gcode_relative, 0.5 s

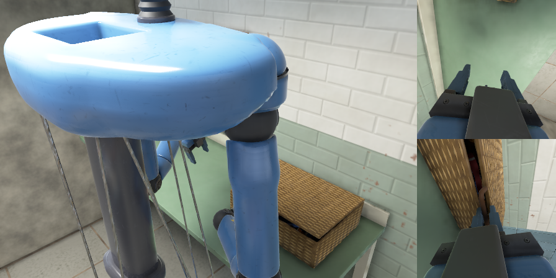R 393 -50 973, 93 -2 -36, 36 -1 93, 17. L 424 338 1042, 34 0 -94, -94 0 -34, 71. Base. Camera -385 -594 1772, 60 65 -47, 72 -69 -3

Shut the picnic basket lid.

T1 G91 G1 X-1.3 Y-0.4 Z-17.1 A0.3 B0.4 C0.0 S16.6
